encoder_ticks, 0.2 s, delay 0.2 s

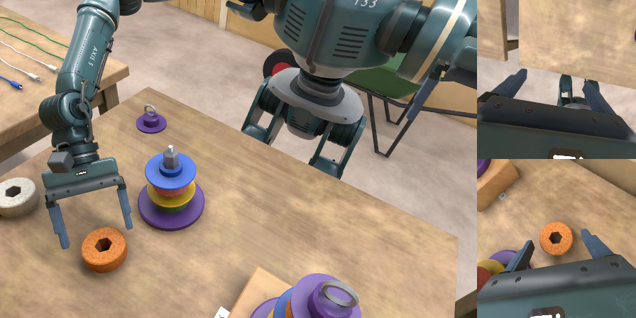R joints 89 33 -114 64 -45 34 -50, 652 -153 60, 37 56 -74, 83 -56 0, 92. L joints -9 119 37 126 -52 91 -131, 303 280 303, 0 0 -100, 0 -100 0, 110. Torso joints 379. Base. Camera 814 147 567, -65 -27 -71, -50 86 14
3065,2427,750,2773,1531,2436,1476,92,1940,3404,2465,3482,1455,3088,552,110,379,0,0,2048

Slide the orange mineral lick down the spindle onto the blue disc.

3001,2377,771,2702,1536,2425,1444,52,1940,3404,2465,3482,1455,3088,553,110,379,0,0,2048
